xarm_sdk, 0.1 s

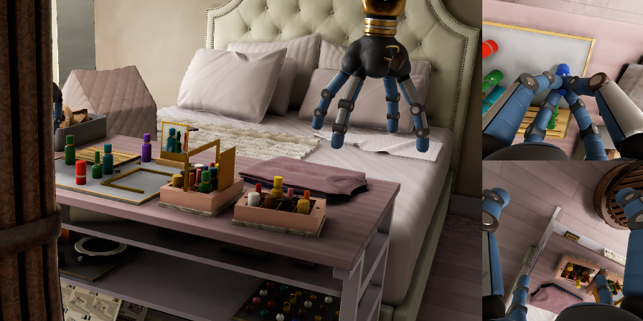R 414 -500 327, 0 0 -100, 0 100 0, 195, tips 0 -110 179, 109 0 179, 0 109 179, -109 0 179. L 371 537 120, 0 0 -100, -93 36 0, 8, tips 0 14 178, 15 0 179, 0 -14 179, -13 0 178. Base. Camera -594 -1002 553, 76 60 -26, 63 -77 6
right.set_servo_cartesian([413.8, -500.2, 326.6, -180.0, -0.1, 180.0])
right.set_gripper_position(850)
right.move_thumb(0.0, -109.6, 178.9)
right.move_index(109.4, 0.0, 179.0)
right.move_middle(0.0, 109.4, 179.0)
right.move_ring(-109.4, 0.0, 179.0)
left.set_servo_cartesian([370.6, 537.2, 120.1, 180.0, 0.2, -110.8])
left.set_gripper_position(34)
left.move_thumb(0.0, 13.5, 178.1)
left.move_index(14.5, 0.5, 178.6)
left.move_middle(-0.2, -14.0, 178.9)
left.move_ring(-13.0, 0.3, 178.3)
base.move(0.0, 0.0, 0.0)

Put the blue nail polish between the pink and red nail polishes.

right.set_servo_cartesian([414.0, -500.4, 326.5, -180.1, -0.1, 180.0])
left.set_servo_cartesian([388.6, 483.0, 146.8, 179.9, 0.1, -110.9])
left.set_gripper_position(0)
left.move_thumb(0.0, -0.3, 169.5)
left.move_index(-7.2, 0.3, 164.9)
left.move_middle(-0.2, 7.7, 165.0)
left.move_ring(8.4, 0.2, 164.7)
base.move(0.0, 0.1, 0.0)
